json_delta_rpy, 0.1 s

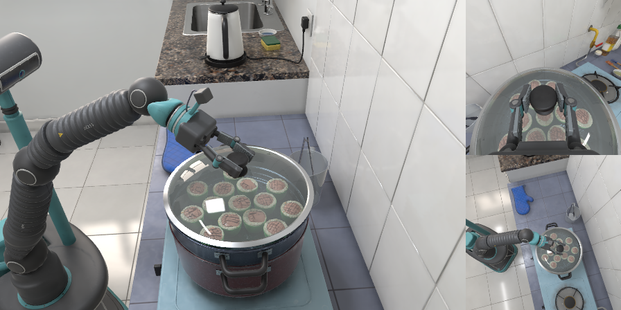R 687 326 386, 89 20 -41, 22 -98 0, 44. Camera 1073 -108 852, -54 58 -61, 75 67 -3

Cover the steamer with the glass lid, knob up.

{"arm": {"position": {"x": 0.2, "y": -0.2, "z": -2.0}, "grip": 0.36}}
